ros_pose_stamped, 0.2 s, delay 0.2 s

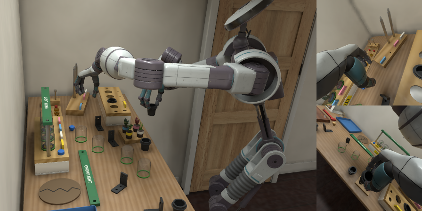R 500 125 1066, -1 1 -100, 69 72 0, 42, tips 21 27 153, 34 89 155, 9 90 154. L 866 17 1033, 0 0 -100, -97 25 0, 59, tips 21 -18 153, 34 -97 155, 9 -98 155. Base. Camera 326 1684 1732, 8 -92 -39, -99 -13 9
right_pose: {position: {x: 0.5003, y: 0.1253, z: 1.0665}, orientation: {x: -0.372, y: -0.928, z: -0.004, w: 0.004}}
right_gripper: {position: 0.0417}
right_thumb: {thumb_x: 0.0208, thumb_y: 0.0274, thumb_z: 0.1531}
right_index: {index_x: 0.0340, index_y: 0.0893, index_z: 0.1546}
right_middle: {middle_x: 0.0087, middle_y: 0.0899, middle_z: 0.1545}
left_pose: {position: {x: 0.8660, y: 0.0170, z: 1.0333}, orientation: {x: 0.614, y: -0.789, z: 0.002, w: 0.002}}
left_gripper: {position: 0.0588}
left_thumb: {thumb_x: 0.0211, thumb_y: -0.0183, thumb_z: 0.1532}
left_index: {index_x: 0.0340, index_y: -0.0974, index_z: 0.1547}
left_middle: {middle_x: 0.0088, middle_y: -0.0976, middle_z: 0.1547}
base: {forward: 0.0000, left: 0.0000, turn_left: 0.000}

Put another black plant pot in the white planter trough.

right_pose: {position: {x: 0.5245, y: 0.0269, z: 1.0811}, orientation: {x: -0.474, y: -0.881, z: 0.002, w: 0.003}}
right_gripper: {position: 0.0268}
right_thumb: {thumb_x: 0.0228, thumb_y: 0.0384, thumb_z: 0.1511}
right_index: {index_x: 0.0331, index_y: 0.0845, index_z: 0.1537}
right_middle: {middle_x: 0.0086, middle_y: 0.0851, middle_z: 0.1533}
left_pose: {position: {x: 0.8659, y: 0.0167, z: 1.0330}, orientation: {x: 0.614, y: -0.789, z: 0.001, w: 0.002}}
left_gripper: {position: 0.0594}
left_thumb: {thumb_x: 0.0213, thumb_y: -0.0178, thumb_z: 0.1532}
left_index: {index_x: 0.0340, index_y: -0.0969, index_z: 0.1547}
left_middle: {middle_x: 0.0087, middle_y: -0.0971, middle_z: 0.1546}
base: {forward: 0.0000, left: -0.0002, turn_left: 0.000}
